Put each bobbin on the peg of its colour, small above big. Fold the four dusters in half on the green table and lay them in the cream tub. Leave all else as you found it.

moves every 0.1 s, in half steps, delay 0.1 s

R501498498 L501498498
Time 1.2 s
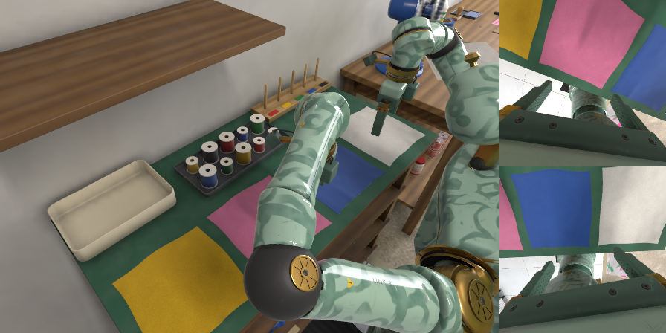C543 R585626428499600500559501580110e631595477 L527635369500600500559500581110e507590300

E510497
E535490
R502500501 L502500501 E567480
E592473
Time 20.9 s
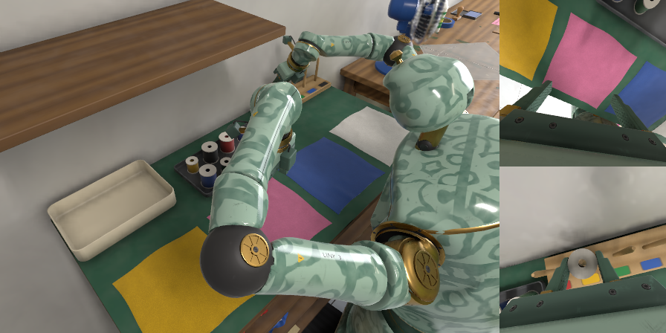C543 R523649516465584542577500564047e612611501 L508635377500600500552500585110e493591307

R501510499
R501510499
R501510499
R501510499
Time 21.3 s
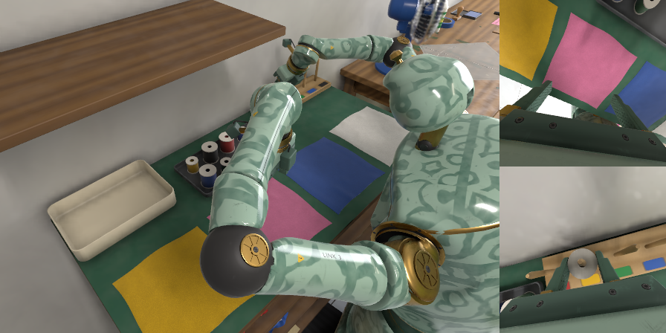C543 R523651516465584542577500564047e612612501 L508635377500600500552500585110e493591307

R501510499
R501510499
R501510499
R501510499
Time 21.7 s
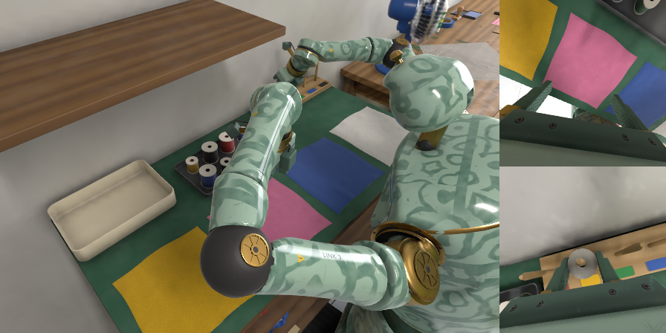C543 R523654516465584542577500564047e613613501 L508635377500600500552500585110e493591307

R501508499
R501506499
hold
hold
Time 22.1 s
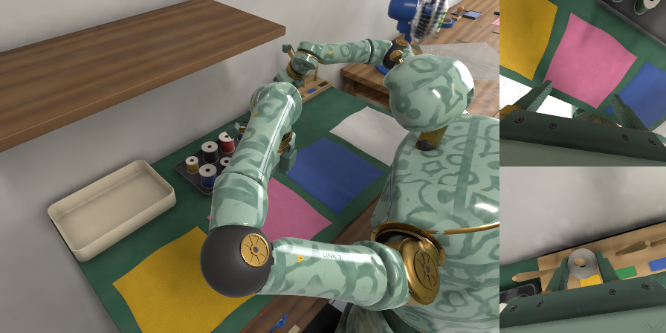C543 R523655516465584542577500564047e613614501 L508635377500600500552500585110e493591307

R500498500
hold
hold
hold
R501498499500500500514
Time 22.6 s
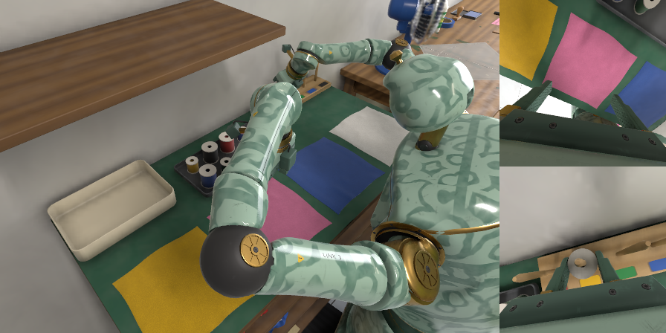C543 R522655516465584542577500564047e613614501 L508635377501600500552500585110e493591307

hold
hold
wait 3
R504496496
R507492493
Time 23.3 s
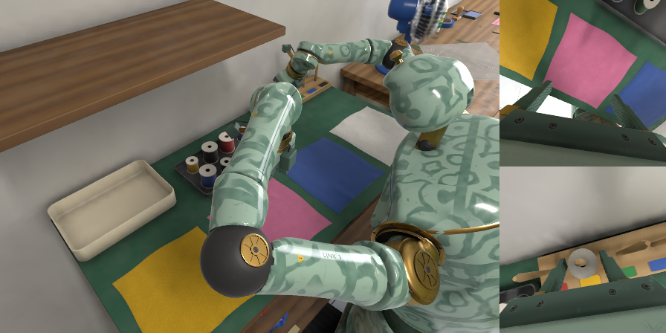C543 R522655516465584542577500564061e613614501 L508635377500600500552500585110e493591307

R510480488
R515466483
R519454476
R521446469
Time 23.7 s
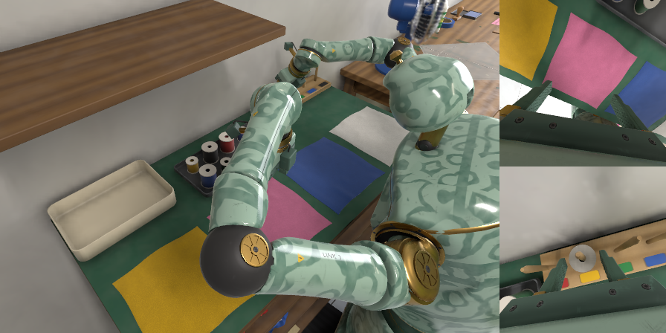C543 R524652513465584542577500564061e614612501 L508635377501600500552500585110e493591307

R508450454500496500500
R490462440500492500500
R472480430500488500500
R461492427500486500500
